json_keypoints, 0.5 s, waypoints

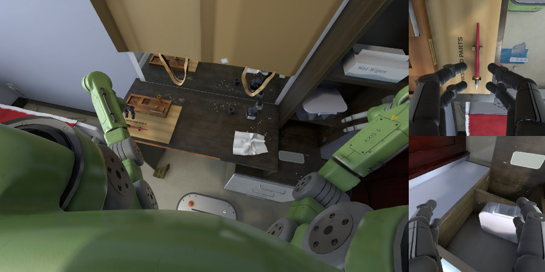R 512 -503 295, 39 -39 -84, -11 88 -46, 126, tips 18 -74 147, 18 74 147, -18 74 147, -18 -74 147. L 427 493 91, 0 1 -100, -100 1 0, 33, tips 18 25 146, 18 -24 146, -18 -25 146, -18 24 146. Base. Camera 94 14 769, 44 10 -89, 22 -98 0
{"right": {"points": [465.3, -457.0, 395.0, 520.0, -567.9, 328.3, 504.1, -439.1, 261.2], "thumb": [18.4, -73.9, 146.7], "index": [18.4, 73.7, 146.7], "middle": [-18.4, 73.6, 146.7], "ring": [-18.4, -73.7, 146.7]}, "left": {"points": [426.6, 492.6, 211.3, 400.5, 493.7, 91.3, 453.5, 493.3, 91.4], "thumb": [18.3, 24.7, 146.5], "index": [18.4, -24.3, 146.4], "middle": [-18.4, -24.7, 146.3], "ring": [-18.4, 24.3, 146.3]}, "base": [0.0, 0.0, 0.000]}

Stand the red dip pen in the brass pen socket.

{"right": {"points": [465.5, -457.2, 394.9, 520.1, -568.0, 328.0, 504.3, -439.1, 261.1]}, "left": {"points": [426.9, 491.9, 151.9, 399.2, 491.6, 32.1, 453.0, 491.2, 31.7], "thumb": [18.3, 25.1, 146.3], "index": [18.4, -24.9, 146.5], "middle": [-18.4, -25.3, 146.4], "ring": [-18.4, 25.1, 146.5]}}
